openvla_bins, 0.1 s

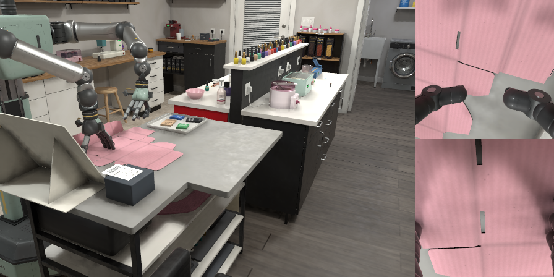R -461 56 1427, 5 94 34, 45 -33 83, 126, tips 0 -76 145, 23 75 146, 0 74 147, -23 74 146. L -313 -92 1622, -5 99 15, 34 -13 93, 33, tips 0 26 129, 23 -103 129, 0 -24 130, -23 -103 129. Base. Camera 588, 1 -93 -36

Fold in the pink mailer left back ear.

128 128 128 128 128 128 238 128 128 128 128 128 128 128 128 128 128 128 128 136 135 124 127 138 130 67 128 128 128 128 128 128 128 128 128 128 128 128 128 128 128
